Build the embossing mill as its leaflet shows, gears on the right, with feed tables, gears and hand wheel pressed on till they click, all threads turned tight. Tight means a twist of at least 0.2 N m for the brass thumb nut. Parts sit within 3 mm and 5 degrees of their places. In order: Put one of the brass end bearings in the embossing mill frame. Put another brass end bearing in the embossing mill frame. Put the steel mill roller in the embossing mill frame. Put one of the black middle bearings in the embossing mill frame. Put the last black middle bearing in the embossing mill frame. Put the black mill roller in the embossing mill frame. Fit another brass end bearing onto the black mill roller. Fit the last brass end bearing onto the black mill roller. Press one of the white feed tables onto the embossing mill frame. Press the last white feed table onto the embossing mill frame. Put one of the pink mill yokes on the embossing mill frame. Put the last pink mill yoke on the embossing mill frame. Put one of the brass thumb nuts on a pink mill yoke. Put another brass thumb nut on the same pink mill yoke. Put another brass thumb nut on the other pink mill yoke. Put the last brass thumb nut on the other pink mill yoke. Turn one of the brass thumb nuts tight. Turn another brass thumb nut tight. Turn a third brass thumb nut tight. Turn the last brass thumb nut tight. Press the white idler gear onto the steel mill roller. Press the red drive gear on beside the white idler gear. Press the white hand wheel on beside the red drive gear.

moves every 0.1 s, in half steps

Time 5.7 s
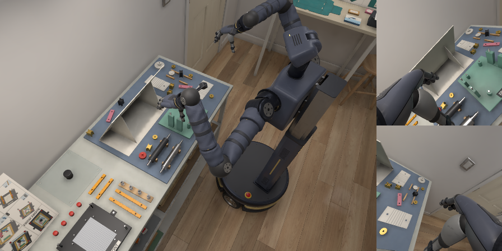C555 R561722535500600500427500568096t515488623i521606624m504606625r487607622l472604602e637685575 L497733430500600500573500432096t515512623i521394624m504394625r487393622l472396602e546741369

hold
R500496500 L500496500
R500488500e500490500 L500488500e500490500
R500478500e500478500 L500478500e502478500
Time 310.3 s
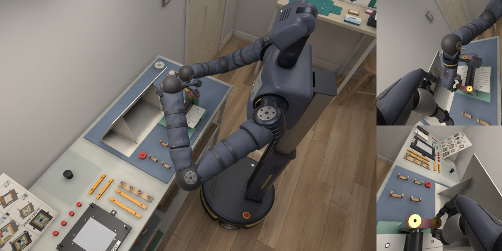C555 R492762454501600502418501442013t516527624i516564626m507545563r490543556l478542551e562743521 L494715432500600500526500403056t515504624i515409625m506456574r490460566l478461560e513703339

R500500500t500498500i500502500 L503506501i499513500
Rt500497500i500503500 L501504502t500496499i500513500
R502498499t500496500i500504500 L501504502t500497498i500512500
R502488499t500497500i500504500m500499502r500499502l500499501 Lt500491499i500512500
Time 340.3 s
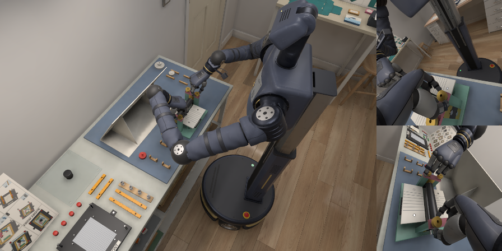C555 R527763486497600498411496455015t511527624i517568626m506545562r490543556l478542551e606741549 L504763447504600501405504470015t520473624i515431625m506455563r490457556l478458550e508719372

Rt503496500m500498507r500499503l500499503 Lt499504500i500499500m500500502r500501501l500501501
Rt503499500i499500500m500499508r500498507l500498505 L500496500t498503500i500501500m500501506r500501502l501503503
Ri499499500m500500506r500499504 L500482500500498500500t497502500i500501500r500501505l500501504
R500496500m500500504r500500504 L500468500500494500500m500500506r500501504l500501503
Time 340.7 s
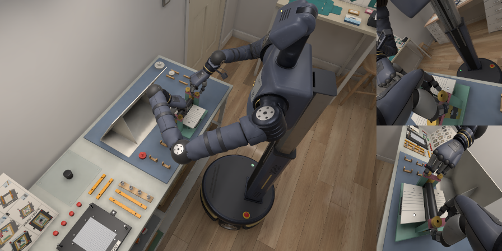C555 R527763486497600498411496455019t514523624i516570626m506543571r490541562l478540556e606741549 L504761448504600501405504469018t517476624i515431625m506456568r490458558l478460553e508719372

R500482500500498500500r500500502l501500502 L496470502500484500500t498500500m500500503r500501507l501500506
R498468501500494500500m500500502r500500502 L493480503500472500500m500500502r500501505
R493470503502484499500r500500502l500500502 L489490505500464500500m500500502r500501504
R487478505501472497500t501500500r500500502l500500502 L489494505498462501500m500500502r500500502
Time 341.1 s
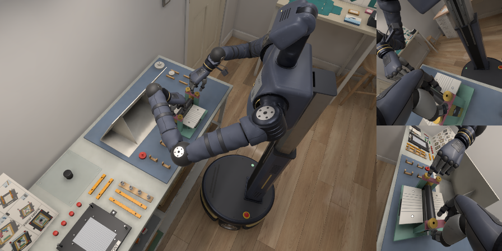C555 R526758487497600499413496450018t514524624i515570626m506543574r490541565l479539558e603739550 L503757448503600502412503453018t516476624i515431625m507457571r490460565l479461559e508718368

R484488509501464497500r500499501 L490498506499462503500m500500502
R483494511499462498500r500499501 L490498506501462502500m500500502
R485498511500462500500 L490500506500462500500e506498472
R486500508500462500500 L490500506500462500500
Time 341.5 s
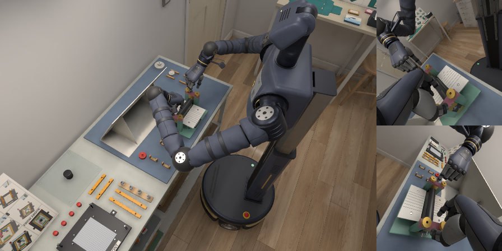C555 R523756489498600499430498429018t515524624i515570626m506543574r490540566l478539560e598735554 L500756450502600501429502430018t516476624i515431625m507457573r490460566l479461559e509719363

R484500509500462500500 L490500506501462502500
R484500509501462497500 L491500504501462502500
R484500509501462497500 L491498504500464500500
R484500509502462499500 L490500506500462500500
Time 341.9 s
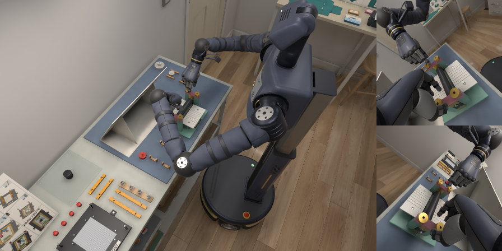C555 R519756491500600499453499412018t515524624i515570626m506543574r490540566l478539560e592732554 L498756451501600502451502413018t516476624i515431625m507457574r490460566l479461559e511719358

R484500509500462500500 L490500506500462500500
R484502509500462500500 L490500506498462501500
R484506509502464499500 L490500506498462501500
R486514508502466499500 L490500506500464500500
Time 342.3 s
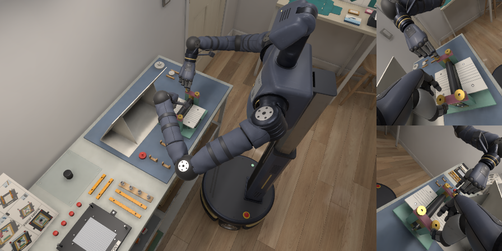C555 R516757493500600500479500402018t515524624i515570626m506543574r490540566l478539560e584731552 L496756452500600501477501403018t516476624i515431625m507457574r490460566l479461559e512719355

R491524506502476499500 L490500506501464502500
R495528504500486500500 L490504506499462503500
R501520502 L491510506498464501500
L493516505500466500500
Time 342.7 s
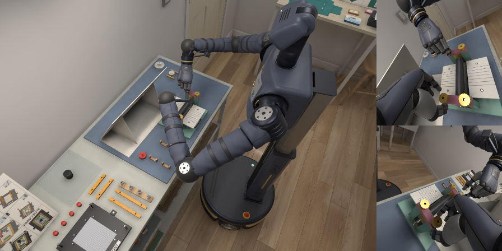C555 R515762493501600500491500400018t515524624i515570626m506543574r490540566l478539560e582732551 L493757454500600500504500400018t516476624i515431625m507457574r490460566l479461559e513721354

R500500500 L494522502500476500500
L496526502500486500500
L498518501
hold
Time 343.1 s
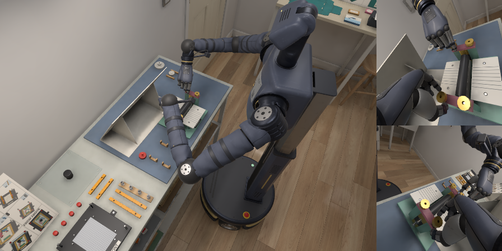C555 R515762493501600500491500400018t515524624i515570626m506543574r490540566l478539560e582732551 L492762454500600500517500401018t516476624i515431625m507457574r490460566l479461559e515723354

L500500500
hold
R503500503 L498500496
R517500510501498502500 L486500482498498501500
R525500518 L482500471498496501500
